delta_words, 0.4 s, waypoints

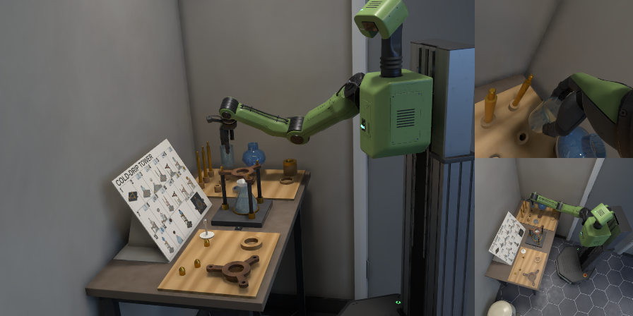R -99 656 2054, 0 100 1, -13 -1 99, 50, tips 15 14 125, 24 79 126, 7 79 125, -10 40 58. Base. Camera 780, -3 32 95, 100 8 0

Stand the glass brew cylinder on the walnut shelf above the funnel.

R left 3 up 13 near 69 tipnear 1 ccw 11 close 15t501521497i499489499m500490497r500501499 B500500500
